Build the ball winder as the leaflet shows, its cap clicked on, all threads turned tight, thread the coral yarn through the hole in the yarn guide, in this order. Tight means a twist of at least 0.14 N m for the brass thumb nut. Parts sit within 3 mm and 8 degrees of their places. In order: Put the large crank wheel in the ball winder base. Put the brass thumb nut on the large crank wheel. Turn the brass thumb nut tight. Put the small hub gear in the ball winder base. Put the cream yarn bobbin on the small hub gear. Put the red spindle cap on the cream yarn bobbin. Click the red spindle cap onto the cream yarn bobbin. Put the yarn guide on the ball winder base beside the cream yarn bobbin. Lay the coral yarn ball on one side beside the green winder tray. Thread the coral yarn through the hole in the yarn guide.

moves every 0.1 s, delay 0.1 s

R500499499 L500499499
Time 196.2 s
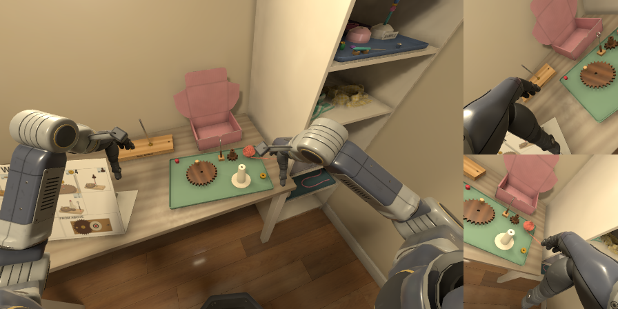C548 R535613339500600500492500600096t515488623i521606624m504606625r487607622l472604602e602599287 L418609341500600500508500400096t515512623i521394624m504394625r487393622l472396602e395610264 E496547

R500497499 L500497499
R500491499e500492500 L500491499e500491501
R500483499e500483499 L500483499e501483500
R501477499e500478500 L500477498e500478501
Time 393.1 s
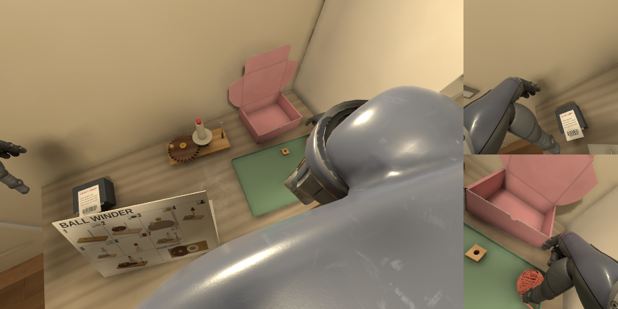C562 R593675367496600500462498592061t515495624i515598626m507544575r490540566l479539559e552629291 L374604292500600500555500416096t515512623i521394624m504394625r487393622l472396602e391605213 E467562

R512501496500495497500
hold
R500499499
hold
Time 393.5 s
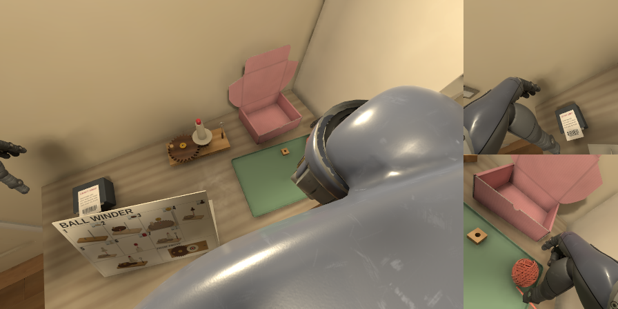C562 R598676366499600500455500589061t515495624i515598626m507544575r490540566l479539559e557626294 L374604292500600500555500416096t515512623i521394624m504394625r487393622l472396602e391605213 E467562

hold
hold
R499500499
hold
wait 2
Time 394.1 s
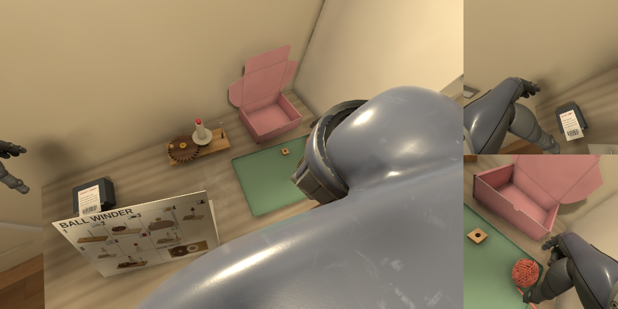C562 R598676366499600500455500590061t515495624i515598626m507544575r490540566l479539559e557627294 L374604292500600500555500416096t515512623i521394624m504394625r487393622l472396602e391605213 E467562

R500509499
R500520499
R500525499500499499500
R500525499
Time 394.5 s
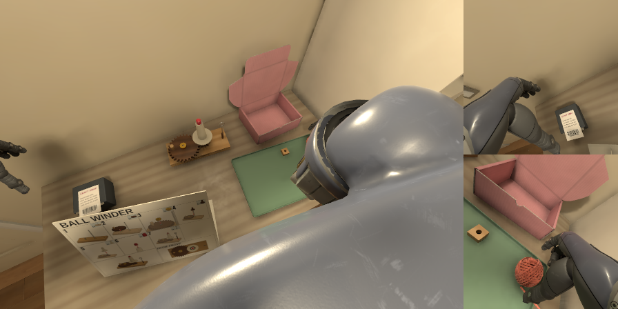C562 R598682366499600499455500589061t515495624i515598626m507544575r490540566l479539559e557627294 L374604292500600500555500416096t515512623i521394624m504394625r487393622l472396602e391605213 E467562

R500520499
R500514499
hold
hold
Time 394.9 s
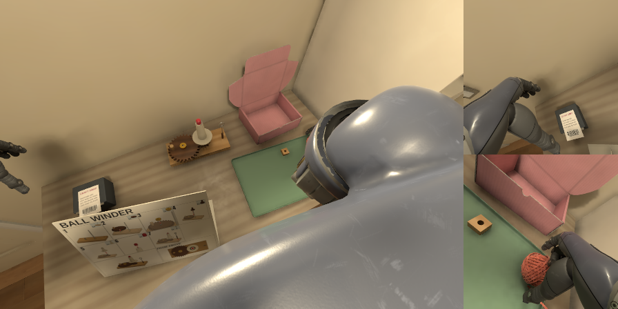C562 R598690366500600500455500589061t515495624i515598626m507544574r490540566l479539559e557626294 L374604292500600500555500416096t515512623i521394624m504394625r487393622l472396602e391605213 E467562

R500501498
Rm499500500
Rt500504500i500496500
Rt500505500
Ri500496500
Rt500504500i500496500
Rt500504500i500496500
Rt500505500i500496500
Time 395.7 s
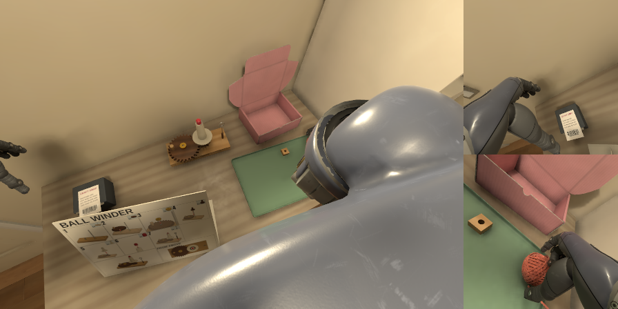C562 R598690366500600499455501589052t516501625i515592626m506544574r490540566l479539559e557626294 L374604292500600500555500416096t515512623i521394624m504394625r487393622l472396602e391605213 E467562

Ri500496500
Rt500504500i500496500
Rt500504500i500496500
Rt500504500i500496500
Rt500504500i500501500
Rt500499500i500501500
Rt500503500i500496500
Rt500508500i501490500m501500497r500500497l500500497
